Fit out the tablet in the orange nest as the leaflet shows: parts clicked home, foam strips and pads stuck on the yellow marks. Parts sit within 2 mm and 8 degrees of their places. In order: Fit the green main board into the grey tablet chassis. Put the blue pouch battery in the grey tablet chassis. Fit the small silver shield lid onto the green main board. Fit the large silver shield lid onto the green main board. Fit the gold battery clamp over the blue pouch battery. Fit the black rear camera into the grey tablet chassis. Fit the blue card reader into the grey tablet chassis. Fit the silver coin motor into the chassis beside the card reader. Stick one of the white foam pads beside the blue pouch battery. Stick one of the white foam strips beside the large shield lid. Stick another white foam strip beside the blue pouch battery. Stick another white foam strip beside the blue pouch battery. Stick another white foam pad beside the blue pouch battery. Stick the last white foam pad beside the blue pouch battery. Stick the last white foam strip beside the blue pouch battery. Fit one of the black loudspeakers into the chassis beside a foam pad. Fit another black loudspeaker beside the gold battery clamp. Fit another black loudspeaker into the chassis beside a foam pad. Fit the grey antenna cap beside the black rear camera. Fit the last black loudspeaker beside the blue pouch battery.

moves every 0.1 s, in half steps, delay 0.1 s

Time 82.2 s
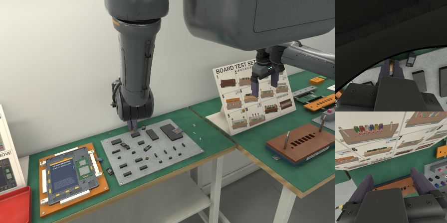C530 R598610469518598510589480542094e630566384 L451650466500600500600500496012e473572383

L500468500
L500478500
hold
hold
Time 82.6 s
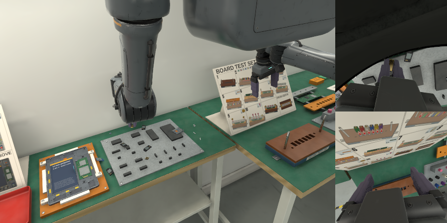C530 R598610469518598510589480542094e630566384 L451644467500600500600500496012e474573382

hold
L479496484500512500500
L455492465502524499500
L429492444503536500500
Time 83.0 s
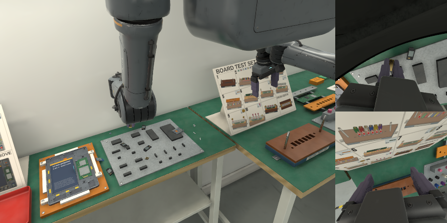C530 R598610470518598510589479542094e630566384 L448644464500600500599500490012e474573381

L415496433503546500500
L410500427503550500500
L407500427503552500500
L407500427503552500500
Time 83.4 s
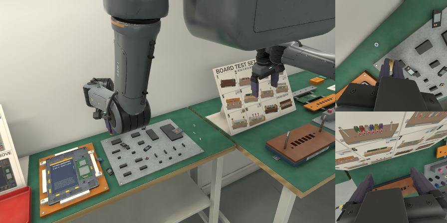C530 R598610469518598510589480542094e630566384 L429643449500600503590501456012e470574373

L408500428502550499500
L410500427502548499500
L410500427503548497500
L410504427503546497500
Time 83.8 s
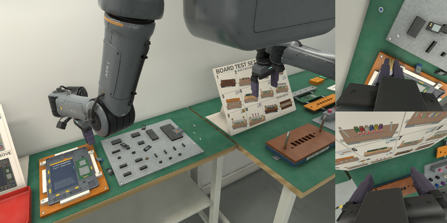C530 R598610469518598510589480542094e629566384 L406643431503600505563502422012e456571367

L412508430502542499500
L432512445500524500500
L455516465500508500500
L479512484
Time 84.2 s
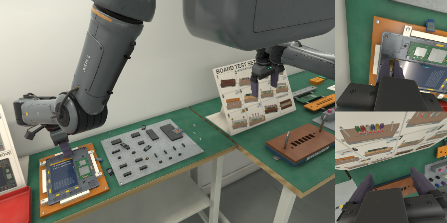C530 R597610469518598510589480542094e629566384 L392645420505600505547502412012e445566363

hold
hold
hold
L500504500503498500500
L500506500504498499500
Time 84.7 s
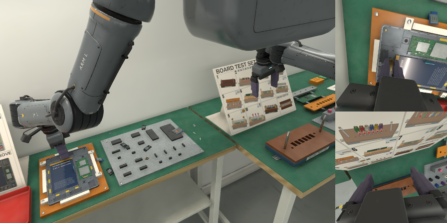C530 R598610469518598510589480542094e630566384 L390646418505600505546502411011e443565362

L500506500
L500504500500500500505
L500502500
L500502500
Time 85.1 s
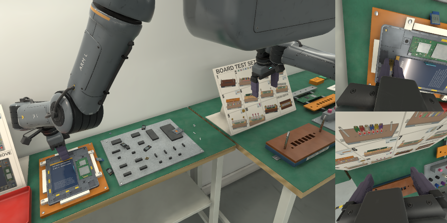C530 R598610469518598510589480542094e630566384 L390647418505600507547503412011e443565362

hold
L500500500
L500496500
L500492500500500500483
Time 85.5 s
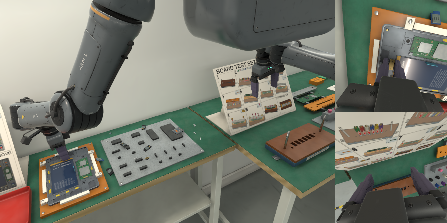C530 R598610469518598510589480542094e630566384 L390647418505600506547503412016e443565362

hold
hold
hold
hold
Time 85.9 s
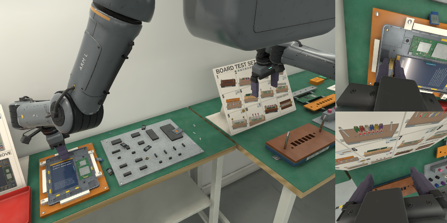C530 R598610469518598510589480542094e630566384 L390647418505600506547503412010e443565362

hold
hold
L496502498494500505500
L495504497488500510500
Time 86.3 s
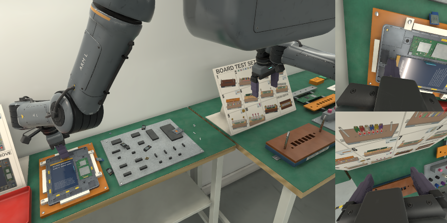C530 R598610469518598510589480542094e630566384 L390647418504600506547503412000e443565362

L496508498491500508500
L499510498
L499512498
L500518497
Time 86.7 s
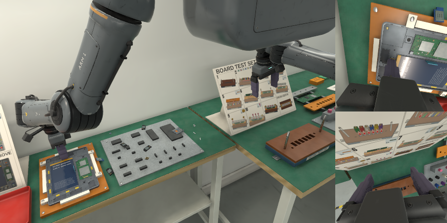C530 R598610469518598510589480542094e630566384 L389648418500600501547501412000e443565361

hold
hold
L500502497
L506488498498500501522
L524476498498508501500
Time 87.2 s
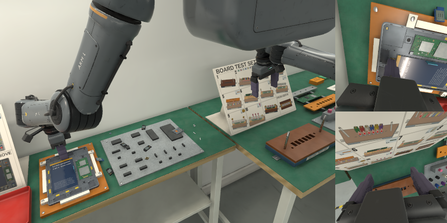C530 R598610469518598510589480542094e630566384 L389648418500600501547500412000e443565362

L546474498500518500500
L576484496500526500500
L600492497500532500500e563530481
L611498498500534497500e583536490
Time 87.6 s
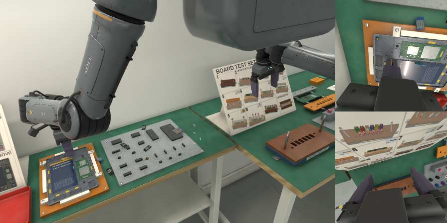C530 R598610469518598510589480542094e630566384 L399643418499600500536500407010e449568359

L610500497500534497500e601536499
L607502496499534498500e610530497
L610502497500534500500e606522489
L610502497500534500500e597514476
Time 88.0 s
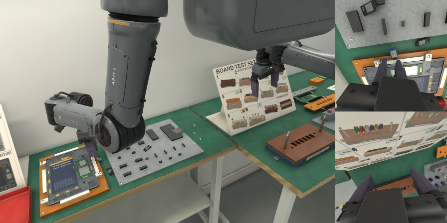C530 R598610469518598510589479542094e630566384 L423643417500600500511500401022e470576357

L608502495498536501500e583504462
L607500496499536498500e565500453
L607500496500534500500e540494448
L605502498500530500500e510492444
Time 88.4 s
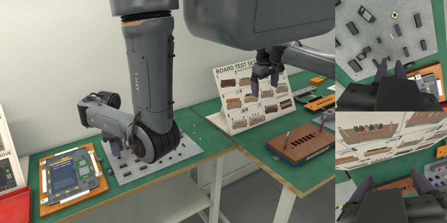C530 R598610469518598510589479542094e630566384 L447643416500600500484500401022e489577349

L602506497500524500500e493492448
L582508498502514499500e485492460
L556508498e484494474
L526506499e490496488
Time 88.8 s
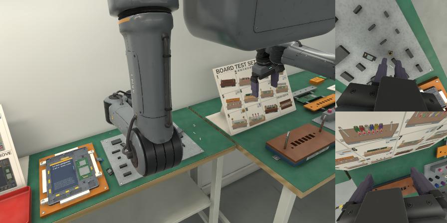C530 R598610469518598510589480542094e630566384 L468643416499600500466500406022e488576338

L507502499e497498500
Le501498502
hold
hold
